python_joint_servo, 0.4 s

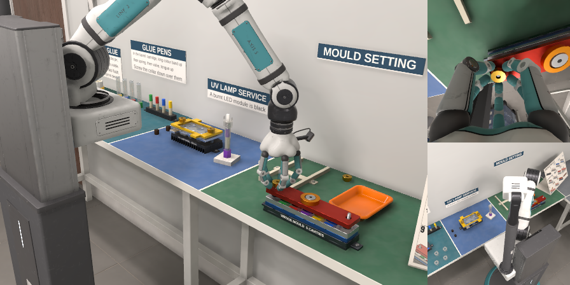R joints 49 40 105 0 35 112, 402 -396 87, 0 0 -100, -94 -33 0, 34, tips 0 -25 147, 23 -7 147, 14 20 147, -15 21 147, -25 -8 147. Torso joints 737. Base. Camera -470 -1050 633, 64 67 -37, 72 -69 1
arm.servo_j([0.858, 0.703, 1.826, -0.004, 0.612, 1.952])
arm.gripper.move(0.034)
arm.move_thumb(0.000, -0.025, 0.147)
arm.move_index(0.023, -0.007, 0.147)
arm.move_middle(0.014, 0.020, 0.147)
arm.move_ring(-0.015, 0.021, 0.147)
arm.move_little(-0.025, -0.008, 0.147)
torso.move(0.737)
base.move(0.000, 0.000, 0.000)

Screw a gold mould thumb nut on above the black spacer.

arm.servo_j([0.861, 0.706, 1.821, 0.007, 0.617, 1.114])
arm.gripper.move(0.035)
arm.move_thumb(0.000, -0.026, 0.147)
arm.move_index(0.024, -0.008, 0.147)
arm.move_ring(-0.015, 0.021, 0.146)
